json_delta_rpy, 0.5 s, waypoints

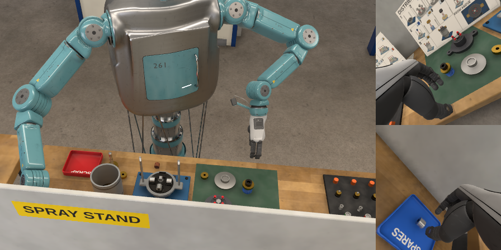R 506 -558 67, -8 -15 -99, 90 -43 0, 19, tips 15 23 124, 15 71 125, 7 43 74. L 361 238 97, 0 0 -100, -97 24 0, 44, tips 15 -18 124, 24 -76 126, 6 -76 125. Base. Camera 1202 -277 1190, -67 21 -71, 29 96 1

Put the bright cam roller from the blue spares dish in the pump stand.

{"right": {"position": {"x": 1.1, "y": 1.9, "z": -28.7}, "rotation": {"roll": 0.0, "pitch": -0.1, "yaw": 0.0}, "grip": 0.19, "thumb": {"thumb_x": 0.6, "thumb_y": 1.5, "thumb_z": 0.0}, "index": {"index_x": 0.0, "index_y": -1.1, "index_z": 0.0}, "middle": {"middle_x": 0.2, "middle_y": -0.5, "middle_z": -0.7}}, "left": {"position": {"x": -0.3, "y": 0.2, "z": -0.1}, "grip": 0.46, "thumb": {"thumb_x": 0.1, "thumb_y": 0.1, "thumb_z": 0.0}, "index": {"index_x": -0.1, "index_y": 0.1, "index_z": 0.0}, "middle": {"middle_x": 0.0, "middle_y": -0.1, "middle_z": 0.0}}, "base": {"forward": -0.1, "left": 0.2, "turn_left": 0.0}}
